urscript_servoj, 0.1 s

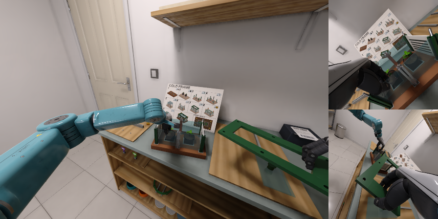R joints 78 61 -35 98 102 -85 -21, 522 -290 1021, 1 11 -99, 55 83 10, 31, tips 14 24 124, 23 70 125, 6 70 125. L joints 96 41 -78 103 46 -79 66, 634 186 942, 14 1 -99, -99 -8 -14, 1, tips 16 -38 124, 24 -54 126, 6 -53 126. Torso joints 205. Base. Head 21 26. Camera 199 33 1289, 84 32 -44, 36 -93 0
servoj([1.3581, 1.0617, -0.6176, 1.7184, 1.7746, -1.4864, -0.3739]) # right
rq_move(173) # right
set_thumb([0.014, 0.024, 0.124]) # right
set_index([0.023, 0.070, 0.125]) # right
set_middle([0.006, 0.070, 0.125]) # right
servoj([1.6842, 0.7202, -1.3637, 1.8023, 0.8001, -1.3861, 1.1587]) # left
rq_move(253) # left
set_thumb([0.016, -0.038, 0.124]) # left
set_index([0.024, -0.054, 0.126]) # left
set_middle([0.006, -0.053, 0.126]) # left
set_torso([0.205])
set_base([0.000, 0.000, 0.0000])
set_head([0.3678, 0.4516])

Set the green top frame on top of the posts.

servoj([1.3547, 1.0645, -0.6141, 1.7200, 1.7784, -1.4814, -0.3756]) # right
rq_move(212) # right
set_thumb([0.017, 0.051, 0.116]) # right
set_index([0.021, 0.054, 0.120]) # right
set_middle([0.006, 0.054, 0.119]) # right
servoj([1.7016, 0.7179, -1.3511, 1.8006, 0.8186, -1.4027, 1.1472]) # left
rq_move(255) # left
set_thumb([0.016, -0.039, 0.124]) # left
set_index([0.024, -0.054, 0.125]) # left
set_middle([0.006, -0.054, 0.125]) # left
